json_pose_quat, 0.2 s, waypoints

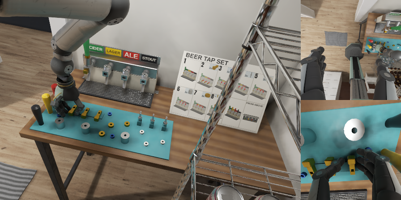R 448 -182 21, -1 0 -100, 0 100 0, 30, tips 0 -25 145, 23 23 146, 0 23 146, -23 23 146. L 536 145 543, 0 0 -100, 0 -100 0, 126, tips 0 76 145, 23 -74 147, 0 -74 147, -23 -74 147. Base. Camera -111 -552 671, 75 5 -66, 17 -98 12
{"right": {"position": [0.448, -0.182, 0.021], "rotation": [0.004, -0.001, -1.000, 0.000], "gripper": 0.030, "thumb": [0.000, -0.025, 0.145], "index": [0.023, 0.023, 0.146], "middle": [0.000, 0.023, 0.146], "ring": [-0.023, 0.023, 0.146]}, "left": {"position": [0.536, 0.145, 0.543], "rotation": [0.000, -1.000, 0.000, 0.001], "gripper": 0.126, "thumb": [0.000, 0.076, 0.145], "index": [0.023, -0.074, 0.147], "middle": [0.000, -0.074, 0.147], "ring": [-0.023, -0.074, 0.147]}, "base": [0.000, 0.000, 0.000]}

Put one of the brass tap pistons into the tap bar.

{"right": {"position": [0.448, -0.182, 0.022], "gripper": 0.021, "thumb": [0.000, -0.020, 0.145], "index": [0.023, 0.019, 0.146], "middle": [0.000, 0.019, 0.146], "ring": [-0.023, 0.019, 0.146]}, "left": {"position": [0.537, 0.145, 0.543], "rotation": [0.001, -1.000, 0.000, 0.002]}}
